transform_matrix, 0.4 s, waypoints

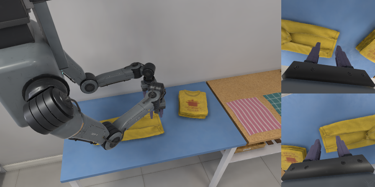R 501 -13 992, 0 0 -100, -96 27 0, 46. L 537 155 991, -1 0 -100, 98 -20 -1, 46. Base. Camera 133 -695 1895, 27 68 -68, 91 -41 -4
right matrix: -0.274 -0.962 -0.001 0.501 -0.962 0.274 -0.005 -0.013 0.005 -0.001 -1.000 0.992; gripper: 0.046
left matrix: 0.201 0.980 -0.007 0.537 0.980 -0.201 0.001 0.155 0.000 -0.007 -1.000 0.991; gripper: 0.046
base: 0.000 0.000 0.000

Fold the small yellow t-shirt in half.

right matrix: -0.223 -0.975 0.000 0.511 -0.975 0.223 0.004 -0.006 -0.004 0.001 -1.000 0.896
left matrix: 0.222 0.975 0.000 0.549 0.975 -0.222 0.001 0.159 0.001 0.000 -1.000 0.895
